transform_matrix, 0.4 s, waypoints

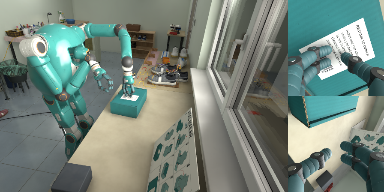R 400 -125 945, 69 -36 -63, 71 13 69, 14, tips 0 -16 146, 12 15 147, -12 15 147. L 501 -14 866, 9 -4 -99, 87 -49 10, 14, tips 0 16 145, 12 -15 146, -12 -15 146. Base. Camera 842 -1039 1476, -19 85 -49, 96 26 6
right matrix: 0.165 0.708 0.687 0.400 0.925 0.131 -0.357 -0.125 -0.342 0.694 -0.634 0.945; gripper: 0.014; thumb: 0.000 -0.016 0.146; index: 0.012 0.015 0.147; middle: -0.012 0.015 0.147
left matrix: 0.493 0.865 0.095 0.501 0.870 -0.491 -0.041 -0.014 0.011 0.103 -0.995 0.866; gripper: 0.014; thumb: 0.000 0.016 0.145; index: 0.012 -0.015 0.146; middle: -0.012 -0.015 0.146
base: 0.000 0.000 0.000

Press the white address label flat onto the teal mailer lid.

right matrix: 0.153 0.710 0.687 0.400 0.927 0.137 -0.349 -0.125 -0.342 0.691 -0.637 0.944; thumb: 0.000 -0.016 0.145; middle: -0.012 0.014 0.146
left matrix: 0.484 0.870 0.092 0.497 0.875 -0.483 -0.042 -0.014 0.008 0.100 -0.995 0.869; gripper: 0.013; index: 0.012 -0.015 0.147; middle: -0.012 -0.014 0.146
